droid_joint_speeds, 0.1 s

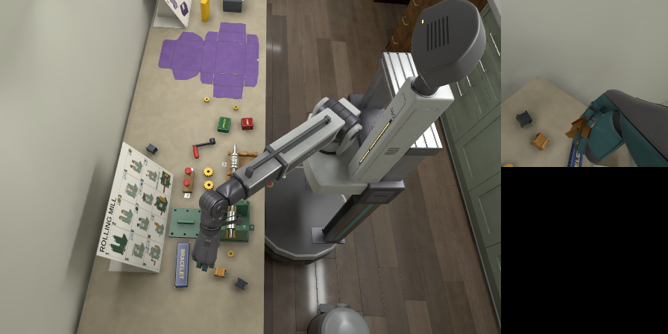R joints -40 99 126 23 -70 -40, 519 498 223, 1 0 -100, 21 98 1, 22, tips 15 30 121, 21 68 123, 4 67 123, -12 66 119, -27 65 108. Torso joints 704. Base. Camera 469 761 1370, -7 -47 -88, -100 3 6

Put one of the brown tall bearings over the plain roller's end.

[0.00, 0.12, -0.021, 0.24, -0.43, -0.49, 0.92, 0.000, 0.000, 0.000, 0.000, 0.000, 0.000, 0.000, 0.000, 0.000, 0.000, 0.000, 0.000, 0.000, 0.000, 0.000, 0.000, 0.000, 0.000, 0.00]
